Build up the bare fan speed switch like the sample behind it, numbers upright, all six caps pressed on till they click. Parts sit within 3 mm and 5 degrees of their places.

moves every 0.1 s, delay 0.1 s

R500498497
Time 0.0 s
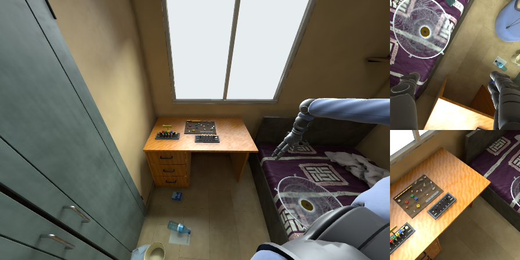C536 R663669416500600500406500465152t500408677i515590678m485590678e680540316 E480536

E495510
E482532
E469556
E464566
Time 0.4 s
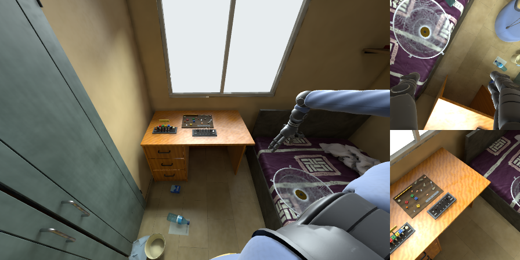C540 R655668423500600500408500461152t500408677i515590678m485590678e677539324 E477540

E471554
hold
hold
hold
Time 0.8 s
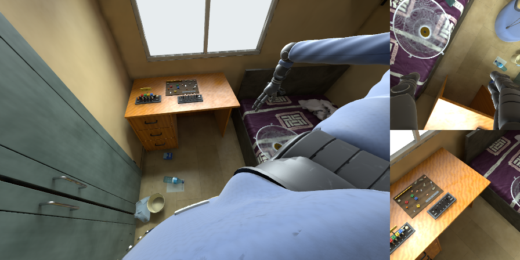C553 R632664441500600500413500451152t500408677i515590678m485590678e665535345 E470552

hold
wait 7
R500499497
R500499497501499501500
R500499497
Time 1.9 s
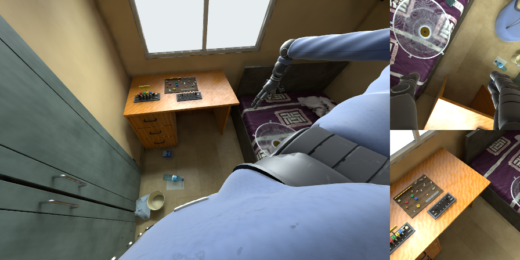C553 R631664442500600500413500450152t500408677i515590678m485590678e664535346 E470553

R499499497
R499501497500500501500e501512501
R499501497500499501500e502514500
R500501496500499501500e503511498
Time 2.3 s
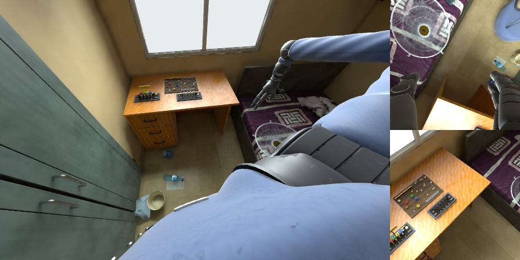C553 R631665441498600500414498450152t500408677i515590678m485590678e665536345 E470553

R500500496501499501500e502511499
R499501496501499501500e502512499
R498502497500499502500e503514498
R498502497500498502500e503515498
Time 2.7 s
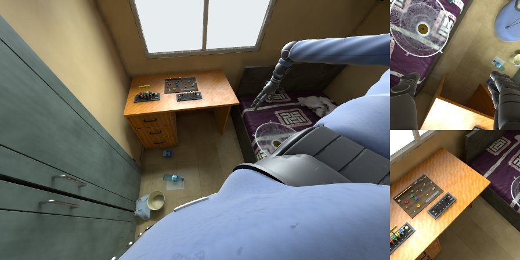C553 R631667441496600501415497448152t500408677i515590678m485590678e666538344 E470553

R497502497501498502500e503516498
R496503497501498502500
R496504498
R496505497500498502500e503521498
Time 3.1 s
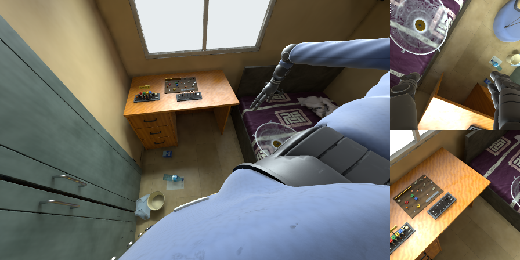C553 R629669441493600501416495446152t500408677i515590678m485590678e667541343 E470553

R495504498501498502500e504522497
R494504498501498502500
R493504498501497502500
R491507498501497503500
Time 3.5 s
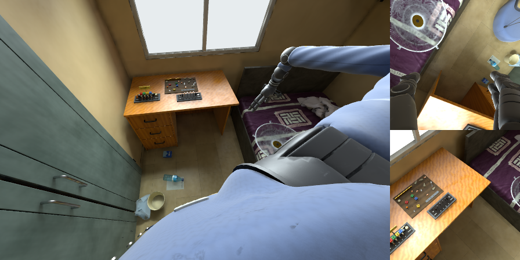C553 R627673441490599502418493443152t500408677i515590678m485590678e668547342 E470553

R490505500501497503500
R490505499501497503500
R489505499501497502500
R488505500501496502500
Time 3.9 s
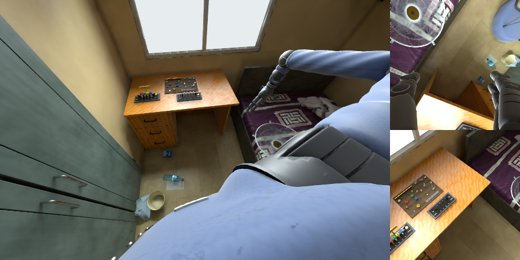C553 R623676442486599502421490439152t500408677i515590678m485590678e668551342 E470553

R486506501501496503500e499527502
R485506501501496503500
R480504503501495504500
R478503504502494504500
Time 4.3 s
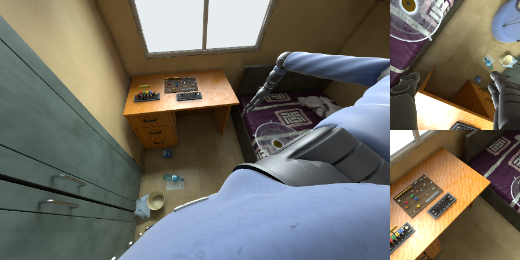C553 R617678443482598502425488435152t500408677i515590678m485590678e668558343 E470553

R479506503502495503500e494521507
R480505503501495503500e493520506
R478504504501495503500e492520507
R477504504502495503500e492520508
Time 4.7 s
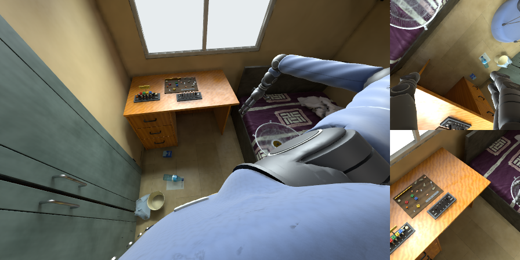C553 R608682445477597502432485428152t500408677i515590678m485590678e666566345 E470553

R475502506502494503500e491518508
R474502506502494503500e489517512
R473501507502494503500e489517510
R472500506502493503500e488517511
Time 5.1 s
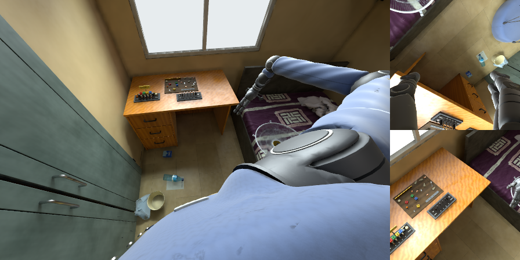C553 R597683448472596502439484422152t500408677i515590678m485590678e662572348 E470553

R472499507502493503500e487515512
R470498508503493502500e487513512
R469497508503493502500e486513513
R468496508503493503500e485513514
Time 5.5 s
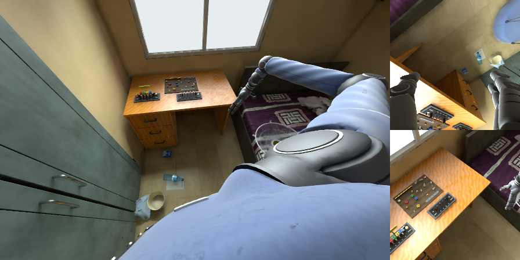C553 R584684452468595502449485415152t500408677i515590678m485590678e658577353 E470553

R469495508503493502500e484512515
R468494508503493502500e484509515
R467492509503492502500e483508515
R467490509504492502500e482507517
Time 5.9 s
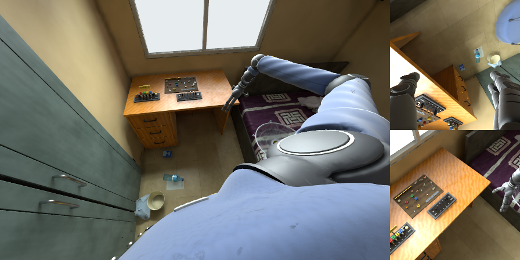C553 R570682456465594502459487410152t500408677i515590678m485590678e652581359 E470553

R466490509504492502500e482506516
R466490509504492502500e481503518
R465490508504492501500e480504518
R464489507504491501500e479503518
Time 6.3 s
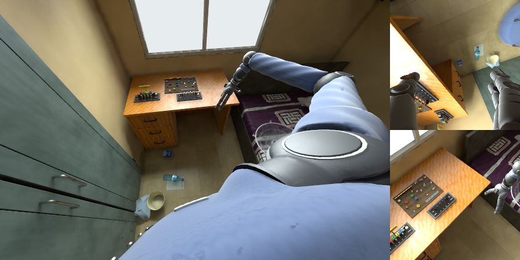C553 R555679461462592503471491405152t500408677i515590678m485590678e645582365 E470553

R462490505504490501500e478502518
R461492503504490500500e477502518
R459495500504489500500e475501520
R458497499504487500500e473501520
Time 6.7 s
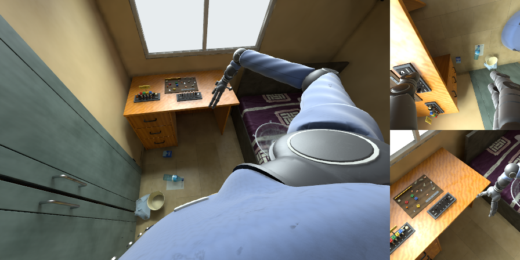C553 R538676463461592502487497401152t500408677i515590678m485590678e636583373 E470553

R456500496504486499500e471500520
R454503492504485498500e469498521
R453504490504485498500e468497521
R454505489504484498500e467497520
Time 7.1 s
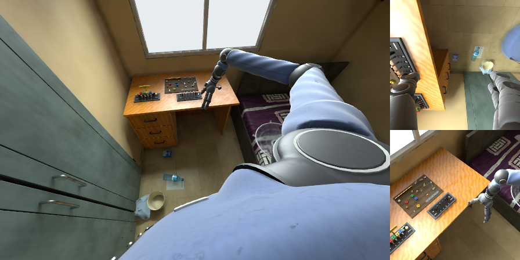C553 R519677461463593499509502400152t500408677i515590678m485590678e624581381 E470553

R455505487504483497500e465497519
R457505487504483497500e464495519
R459504487505483497500e465493518
R462502487505484496500e466491516
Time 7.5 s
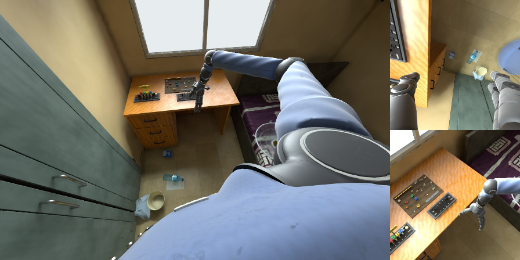C553 R499680456467594495535507407152t500408677i515590678m485590678e610579390 E470553

R466501488505485496500e467489515
R469500489505485496500e466488515
R471499490505485496500e469488512
R473498491505485496500e468486512
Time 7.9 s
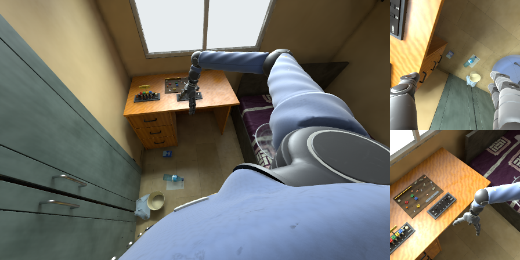C553 R485682452474597496557511418152t500408677i515590678m485590678e596574396 E470553

R477497493505486496500e469486511
R479496494505486496500e471487509
R481496494505487495500e471486508
R483496495504488495500e471483507
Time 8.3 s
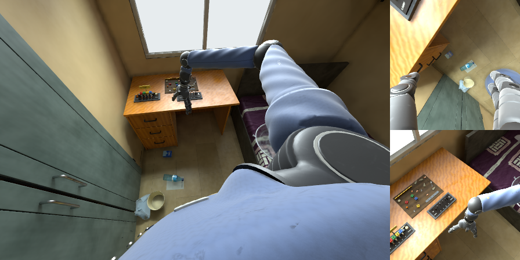C553 R475681449481598498574513434152t500408677i515590678m485590678e584567400 E470553

R485495496504488495500e474484505
R487494497505488496500e475485506
R489495498504489496500e476487505
R491494499504490495500e477487503
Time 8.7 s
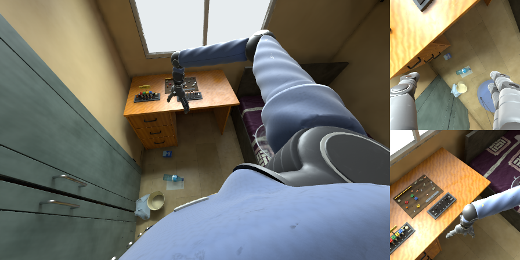C553 R469680448488599502586511450152t500408677i515590678m485590678e573559403 E470553

R492493499504491495500e477486504
R493493500504492496500e481487502
R493492501504492496500e481486502
R495494500504492496500e481488501
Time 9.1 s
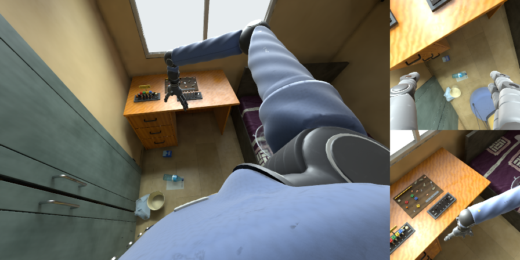C553 R466678449494600506592508463152t500408677i515590678m485590678e565552404 E470553

R495493501504493496500e483490501
R497494501503494496500e486490500
R497493502503494497500e486489500
R498494501502495497500e487493500
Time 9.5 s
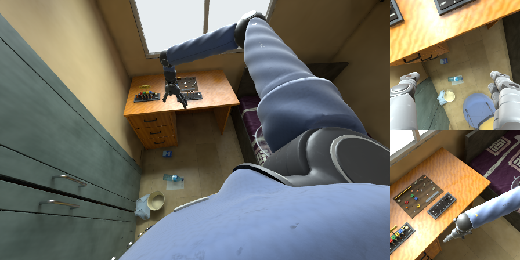C553 R464675450498599511596505473152t500408677i515590678m485590678e559545404 E470553

R497492502502496497500e488493500
R499496501502496497500e489497500
R499495501502497498500e490497500
R499495500502497499500e492497500
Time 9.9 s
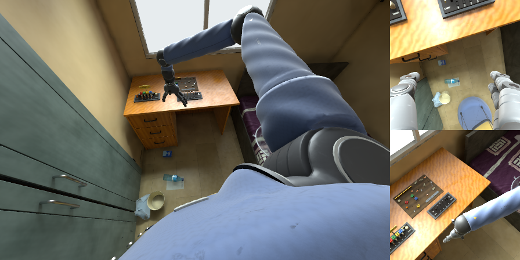C553 R464674451502599514598501480152t500408677i515590678m485590678e554542404 E470553

R499496500501498499500
R500497500501499499500
hold
R499497499
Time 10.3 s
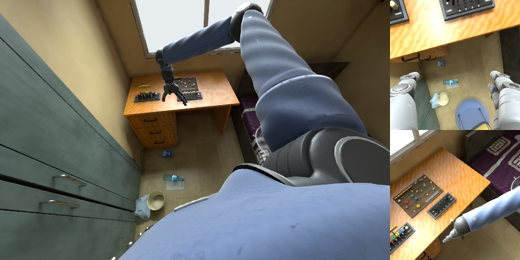C553 R463673452503599515598500482152t500408677i515590678m485590678e553540404 E470553

hold
hold
R500499498
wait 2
R500497497
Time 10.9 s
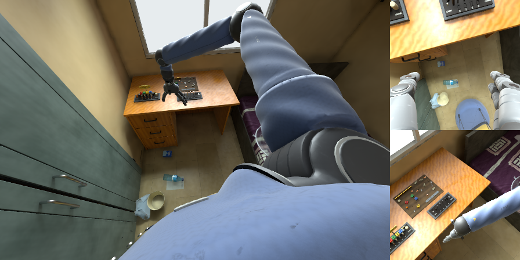C553 R463673452503599515598500482152t500408677i515590678m485590678e553540404 E470553

hold
hold
hold
hold
B501498500
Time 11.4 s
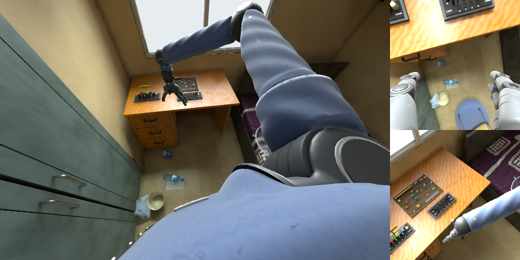C553 R463673452503599515598500482152t500408677i515590678m485590678e553539404 E470553

B503495501
B506491503
B508488504
B510484504
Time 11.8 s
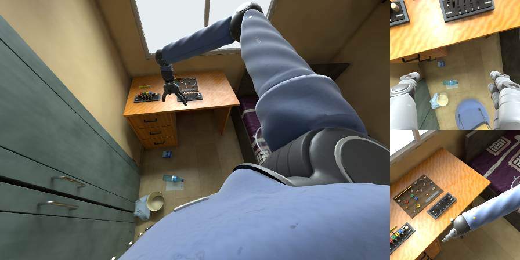C553 R464672452503599516598500482152t500408677i515590678m485590678e553540404 E470553

B512481505
B514478506
B516474507
R499498498 B518471508
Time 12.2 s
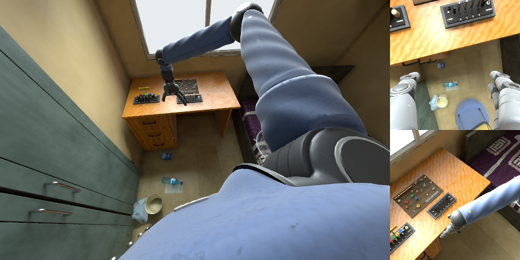C553 R464673452503599515598500482152t500408677i515590678m485590678e553540403 E470553

B520468509
B522465510
B524463510
B525461511
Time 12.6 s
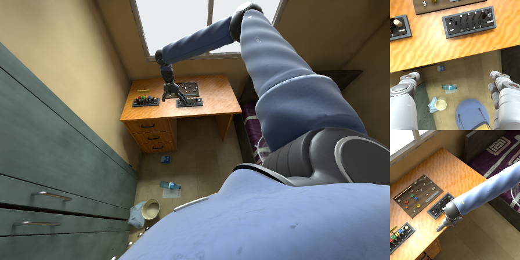C553 R463673452503599515598500482152t500408677i515590678m485590678e552540402 E470553

B527458512
B528456512
B529454512
B530453513
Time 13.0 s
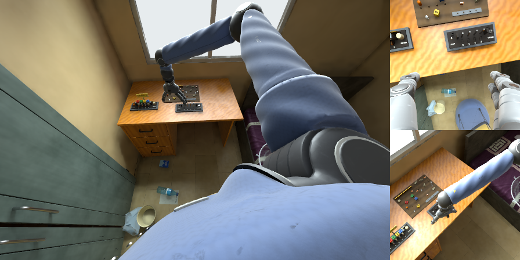C553 R463673452503599515598500482152t500408677i515590678m485590678e552540402 E470553

B531451514
B532450514
B533449514
B533449514
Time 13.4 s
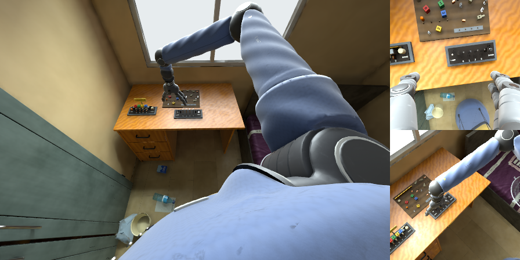C553 R463673452503599515598500482152t500408677i515590678m485590678e552540401 E470553

B533449515
B533448515
B533448514
B533448514
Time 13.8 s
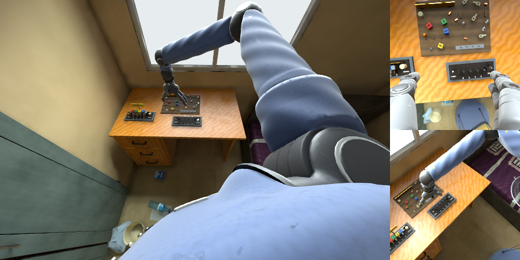C553 R463673452503599515598500482152t500408677i515590678m485590678e552539401 E470553

B533449514
B532450514
B531451513
B531452513
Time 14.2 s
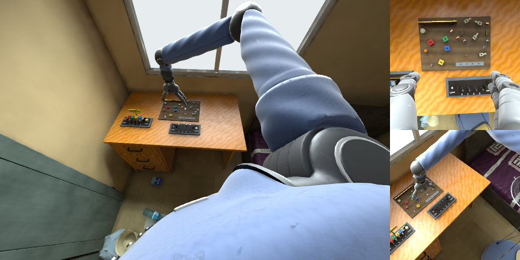C553 R463673451503599515598500482152t500408677i515590678m485590678e552539401 E470553

B530454513
B528456513
B527458512
B526460511
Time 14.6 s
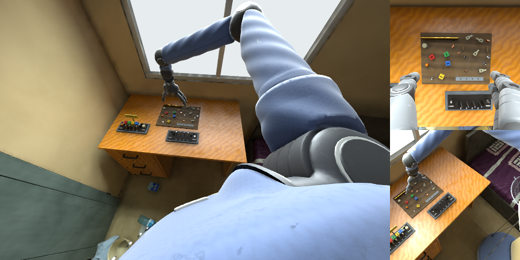C553 R463673451503599515598500482152t500408677i515590678m485590678e552539401 E470553

B524462510
B522464510
B521467509
B519471508
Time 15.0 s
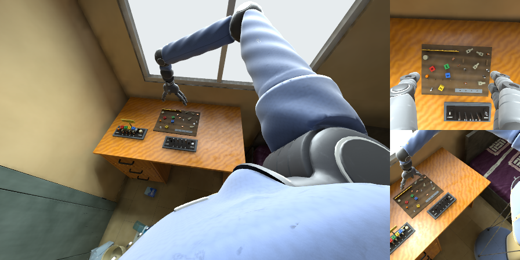C553 R463673451503599515598500482152t500408677i515590678m485590678e552539402 E470553

B517474507
B515476507
B513480506
B510484505
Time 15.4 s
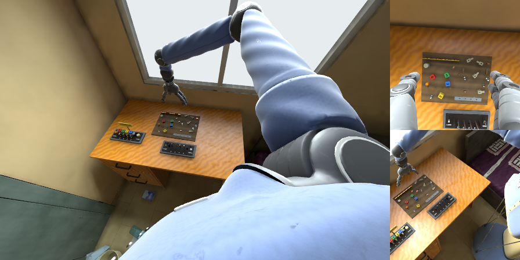C553 R463673451503599515598500482152t500408677i515590678m485590678e552539402 E470553

B508487503
B506490503
B504494502
hold
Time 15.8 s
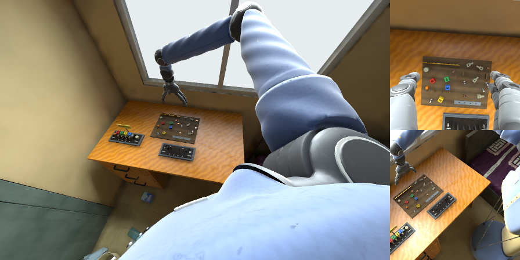C553 R463673451502599515598500482152t500408677i515590678m485590678e552539403 E470553

hold
hold
hold
hold
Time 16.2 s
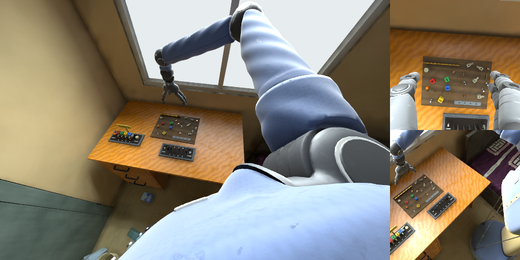C553 R463672452503599515598500482152t500408677i515590678m485590678e553539404 E470553

hold
hold
hold
hold
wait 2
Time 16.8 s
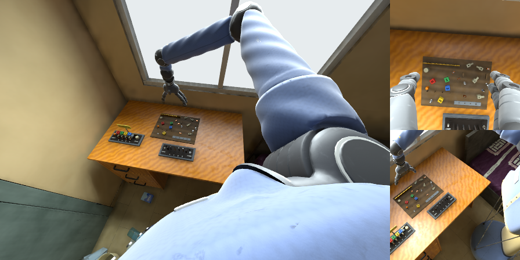C553 R463673452503599515598500482152t500408677i515590678m485590678e553539404 E470553

R499497499
hold
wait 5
R499501498t500508500i500492500m500492500
R497503499t500512500i500488500m500488500
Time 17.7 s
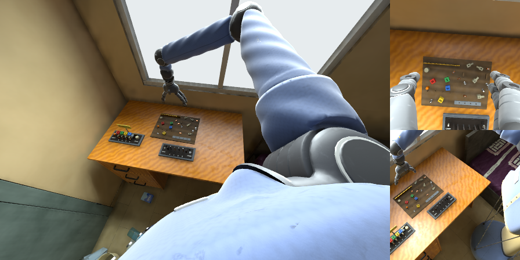C553 R463672452503599515598500482152t500408677i515590678m485590678e553539404 E470553

R492507499499501500500t500511500i500489500m500489500
R487510500t500509499i500490499m500490499
R483514500498501501500t500506499i500489499m500489499
R481517500498502501500t500506500i500489500m500489500
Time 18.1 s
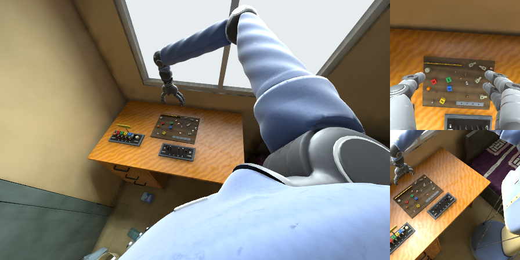C553 R460676452503599514598500481131t500422677i515576678m485576678e548542404 E470553

R480519500498502501500t500506500i500488500m500488500
R479519500498502501500t500507500i500488500m500488500
R479520500498502501500t500508500i500488500m500488500
R479522500498502501500t500509500i500488500m500488500
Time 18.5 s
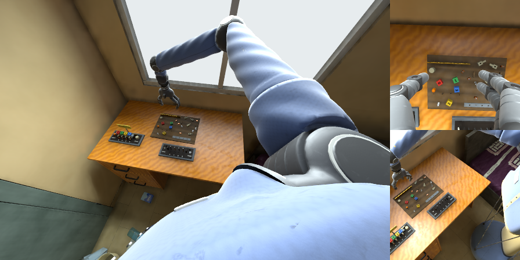C553 R451685453502599510598500478108t500430677i515561678m485561678e539550404 E470553

R478522500498502501500t500509500i500488500m500488500
R479522500t500509500i500488500m500488500
R479522501499501501500t500509500i500488500m500488500
R480522500498502501500t500510500i500488500m500488500
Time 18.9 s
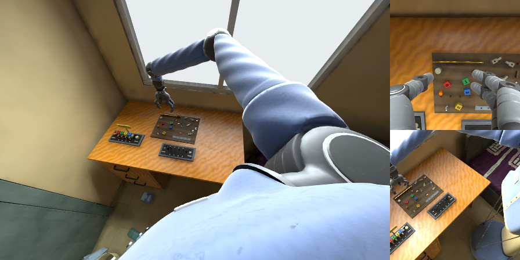C553 R442695453501600506597500476083t500441677i515546678m485546678e527559402 E470553

R480520501498502501500t500510500i500488500m500488500
R479520501498502501500t500512500i500489500m500489500
R480518500498502500500t500512500i500495500m500495500
R481516500499502500500t500512500i500496500m500496500
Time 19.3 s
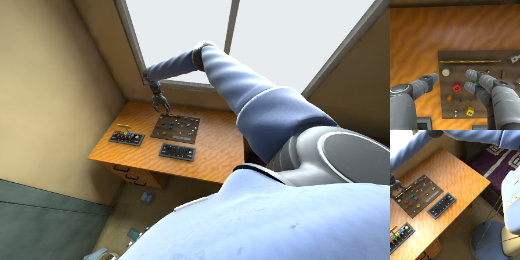C553 R433706454500600502596500473056t500454677i515532678m485532678e514568398 E470553

R484513500t500512500
R489509499500501501500t500503499i500496499m500496499
R494505499t500510497i500490498m500490498
R497502499t500502500i500499500m500499500
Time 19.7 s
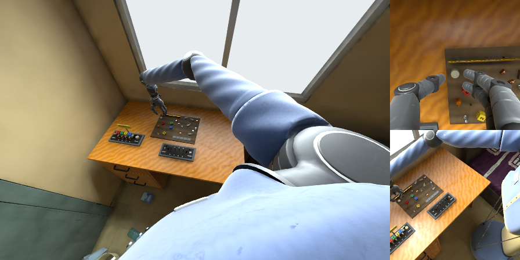C553 R427712455500600500596500470038t500467677i515528678m485528678e505575394 E470553

R499499499500500500500t500510498i500495499m500495499
Rt500500501i500505501m500505501
Rt500499501i500504501m500504501
R500499498
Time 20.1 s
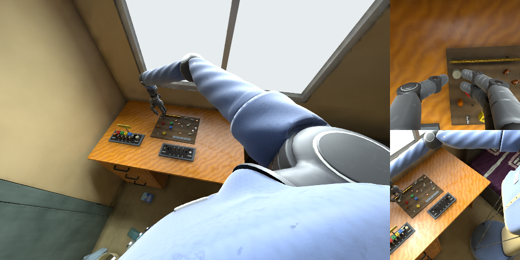C553 R426713455500600499595500470027t500474675i515523677m485523677e503577393 E470553

hold
R500498498
hold
hold
hold
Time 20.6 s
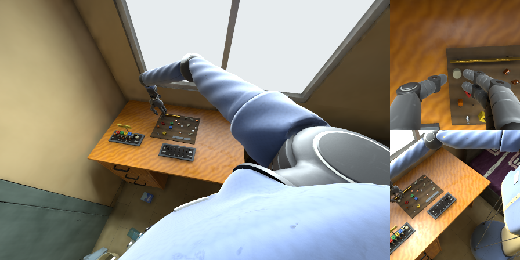C553 R425713455500600499595500470033t500471676i515527678m485527678e503577393 E470553

hold
R501502498
R501507498
R501511498
R501512498
R501511497
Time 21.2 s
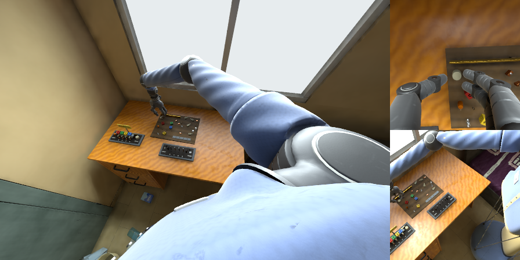C553 R426716455500600499596500470033t500471676i515527678m485527678e502579392 E470553

R500508497
R500504498
R500502498
hold
